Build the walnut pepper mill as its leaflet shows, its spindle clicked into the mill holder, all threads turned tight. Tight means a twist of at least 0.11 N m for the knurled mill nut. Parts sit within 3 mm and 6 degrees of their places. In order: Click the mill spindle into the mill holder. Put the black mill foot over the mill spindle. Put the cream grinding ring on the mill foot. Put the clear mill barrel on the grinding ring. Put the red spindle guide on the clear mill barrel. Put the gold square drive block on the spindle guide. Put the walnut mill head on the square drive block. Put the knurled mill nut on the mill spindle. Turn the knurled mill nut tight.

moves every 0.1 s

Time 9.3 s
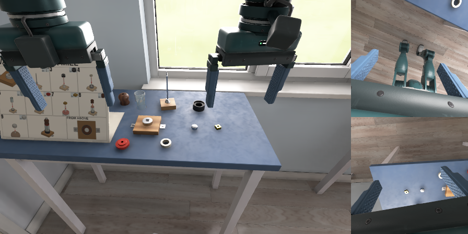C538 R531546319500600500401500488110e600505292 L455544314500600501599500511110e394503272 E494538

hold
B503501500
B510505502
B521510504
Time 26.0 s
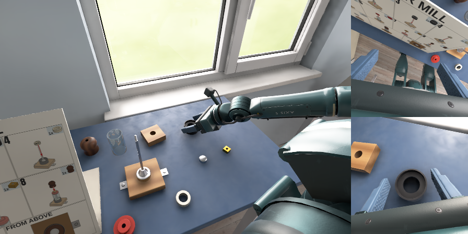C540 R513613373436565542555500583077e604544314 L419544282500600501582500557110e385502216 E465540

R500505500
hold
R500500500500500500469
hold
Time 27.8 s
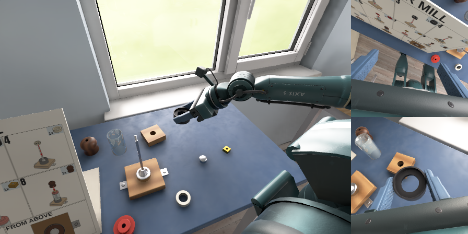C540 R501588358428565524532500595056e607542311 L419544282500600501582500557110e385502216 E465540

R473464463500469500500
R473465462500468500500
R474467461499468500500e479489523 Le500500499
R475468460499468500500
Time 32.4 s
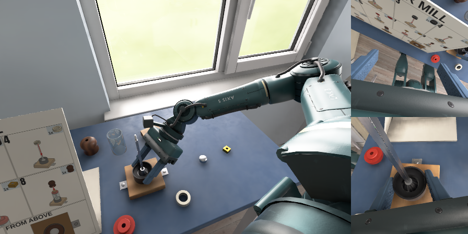C540 R474608317440564453438500578056e577547335 L419544282500600501582500557110e385502216 E465540

hold
hold
hold
hold
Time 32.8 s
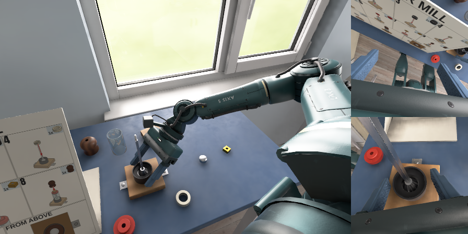C540 R474608317440564453438500578075e577547335 L419544282500600501582500557110e385502216 E465540

hold
R500489500
R501478501
R506475504
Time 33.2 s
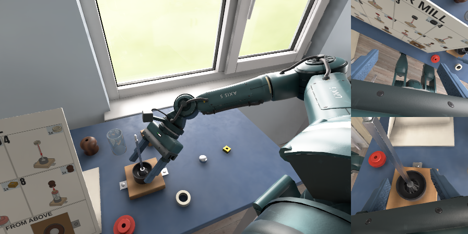C540 R475603317440564453438500578075e578545335 L419544282500600501582500557110e385502216 E465540

R514479507500499500484
R528487506500497500500
R541495501500493500500
R546501488500486499500
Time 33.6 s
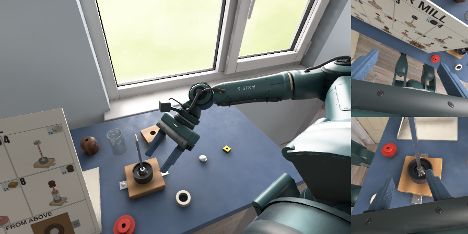C540 R488598318443564449432499574059e588543329 L419544282500600501582500557110e385502216 E465540

R544504475499480499500
R537507467499478500500
R532510464500479500500
R522513471500485499500
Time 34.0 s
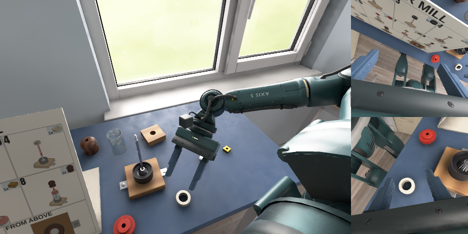C540 R503601304461564434414499551059e594544324 L419544282500600501582500557110e385502216 E465540

R512514481499491499500
R505510491e497499503
R501504497500499500500
hold
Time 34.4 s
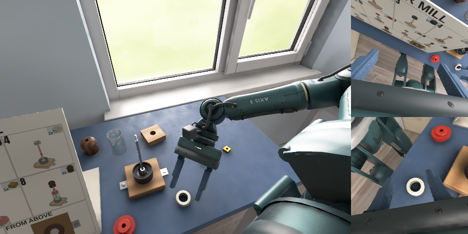C540 R505605301464564432411500546059e594544324 L419544282500600501582500557110e385502216 E465540

hold
R498509501
R497518501500499500500
R497521501
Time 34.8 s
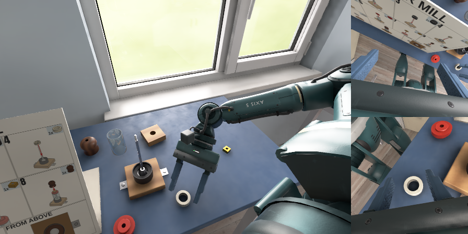C540 R504610301465564432411500546059e592545326 L419544282500600501582500557110e385502216 E465540

R498518501
R499510501
R500503501
hold
R500500500500500500471
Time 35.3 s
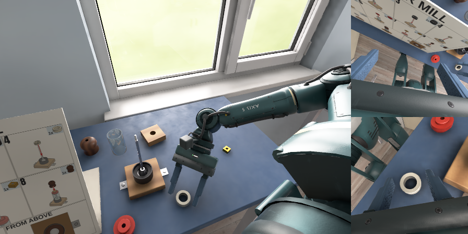C540 R504613302465564432411500546059e590547327 L419544282500600501582500557110e385502216 E465540

hold
hold
hold
hold
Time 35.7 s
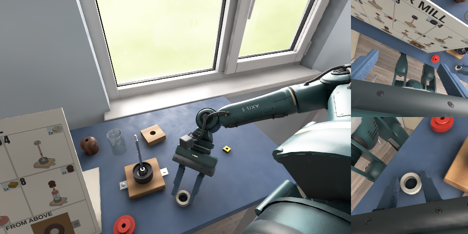C540 R504613302465564432411500546039e590547327 L419544282500600501582500557110e385502216 E465540

hold
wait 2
R500486500
R499471500
R497458502
